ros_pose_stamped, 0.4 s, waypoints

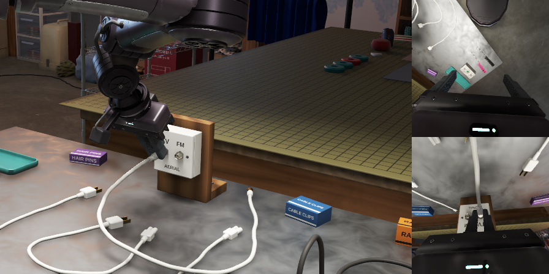R 490 -536 110, 42 -41 -81, 70 71 0, 12. L 543 -41 408, 0 0 -100, 0 100 0, 110. Camera -656 -329 509, 92 -24 -30, -24 -97 4
right_pose: {position: {x: 0.4896, y: -0.5362, z: 0.1101}, orientation: {x: 0.360, y: 0.879, z: -0.116, w: 0.289}}
right_gripper: {position: 0.0119}
left_pose: {position: {x: 0.5432, y: -0.0406, z: 0.4083}, orientation: {x: -0.001, y: -1.000, z: -0.001, w: 0.001}}
left_gripper: {position: 0.1100}

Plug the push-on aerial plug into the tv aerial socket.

right_pose: {position: {x: 0.4884, y: -0.5353, z: 0.1097}, orientation: {x: 0.359, y: 0.880, z: -0.120, w: 0.287}}
right_gripper: {position: 0.0339}
left_pose: {position: {x: 0.5424, y: -0.0400, z: 0.4085}, orientation: {x: 0.000, y: -1.000, z: -0.001, w: 0.001}}
